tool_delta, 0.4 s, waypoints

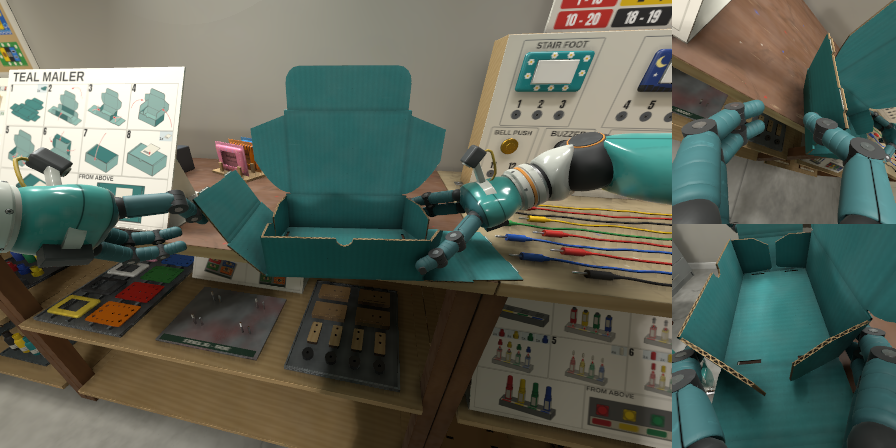R 116 196 334, -87 48 8, 9 1 100, 126, tips 0 -88 137, 12 76 146, -12 74 147. L -203 164 287, 41 50 76, 79 -61 -3, 40, tips 0 29 145, 12 -28 146, -12 -28 146. Base. Head 3 29. Camera 1069, 0 48 88, 100 0 0

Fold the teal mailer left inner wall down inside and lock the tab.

R500500500500500500500t500501501i500498501m500499500 L513563540489495487501t500500500i500500500m500500500 B500500500
